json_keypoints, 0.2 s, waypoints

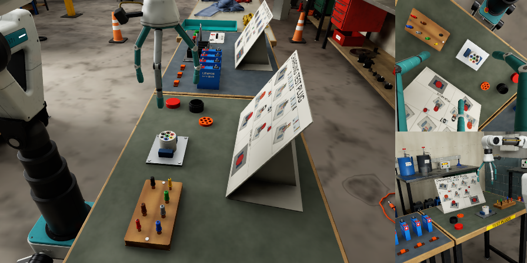R 495 -79 256, 0 0 -100, -5 100 0, 149, tips 0 -81 200, 70 40 200, -70 40 200. Base. Camera 626 -654 545, -7 80 -59, 100 9 0
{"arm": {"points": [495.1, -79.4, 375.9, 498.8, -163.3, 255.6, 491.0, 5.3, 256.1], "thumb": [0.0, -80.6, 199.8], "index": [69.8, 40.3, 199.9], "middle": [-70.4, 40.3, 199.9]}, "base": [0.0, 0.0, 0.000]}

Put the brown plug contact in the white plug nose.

{"arm": {"points": [488.0, -128.2, 341.7, 494.7, -203.1, 222.1, 481.3, -54.3, 221.4], "thumb": [0.0, -69.6, 199.8], "index": [60.8, 35.3, 199.9], "middle": [-61.4, 35.3, 199.9]}, "base": [0.0, -0.1, 0.000]}
